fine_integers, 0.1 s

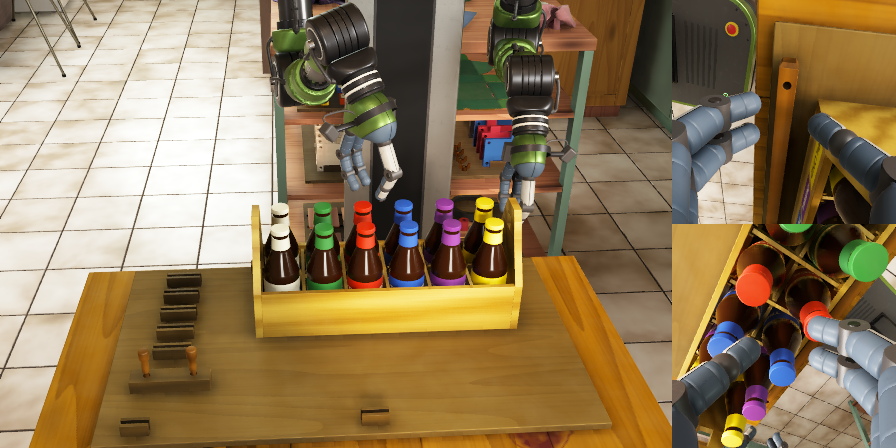R 509 -41 998, -5 2 -100, -71 -70 2, 31, tips 0 -25 145, 12 24 146, -12 24 146. L 357 208 877, -3 -8 -100, 99 15 -4, 31, tips 0 25 146, 12 -23 147, -12 -23 147. Base. Camera 1645 1 1599, -86 -7 -51, -8 100 0
50944,-4083,99831,-28923,12150,793,3123,0,-2452,14542,1152,2371,14626,-1151,2391,14638,35726,20757,87676,20279,23615,-1264,3120,0,2484,14553,1152,-2346,14673,-1152,-2346,14671,0,0,0

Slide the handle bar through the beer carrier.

48606,-9962,99180,-27997,13825,1041,3173,0,-2452,14552,1151,2385,14615,-1151,2379,14644,35659,20572,86928,20256,23348,-692,3210,0,2473,14610,1152,-2446,14673,-1152,-2446,14671,0,-11,-1
